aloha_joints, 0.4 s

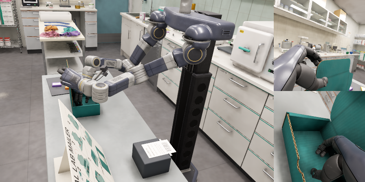R joints 9 37 -34 76 32 -71 -19, 567 -28 877, 0 0 -100, 72 70 0, 38, tips 15 20 124, 23 73 125, 6 73 125, -10 40 66, -22 39 60. L joints -27 59 74 68 36 -91 -43, 636 53 1085, 11 -91 -40, -80 16 -58, 38, tips 15 -20 124, 23 -73 125, 6 -73 125, -10 -40 67, -21 -39 59. Torso joints 609. Base. Camera 692 1060 1519, -33 -83 -46, -94 34 7
[-0.470, 1.035, 1.286, 1.182, 0.629, -1.593, -0.749, 0.40, 0.015, -0.020, 0.124, 0.023, -0.073, 0.125, 0.006, -0.073, 0.125, -0.010, -0.040, 0.067, -0.021, -0.039, 0.059, 0.150, 0.648, -0.589, 1.319, 0.563, -1.246, -0.330, 0.40, 0.015, 0.020, 0.124, 0.023, 0.073, 0.125, 0.006, 0.073, 0.125, -0.010, 0.040, 0.066, -0.022, 0.039, 0.060, 0.609, 0.000, 0.000, 0.000]

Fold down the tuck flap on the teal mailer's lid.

[-0.458, 1.009, 1.289, 1.061, 0.760, -1.574, -0.996, 0.39, 0.015, -0.021, 0.125, 0.023, -0.074, 0.125, 0.006, -0.073, 0.125, -0.010, -0.040, 0.066, -0.022, -0.039, 0.058, 0.147, 0.642, -0.593, 1.296, 0.558, -1.235, -0.335, 0.41, 0.013, 0.021, 0.124, 0.025, 0.077, 0.126, 0.006, 0.074, 0.126, -0.010, 0.040, 0.065, -0.021, 0.039, 0.060, 0.608, 0.000, 0.000, 0.000]
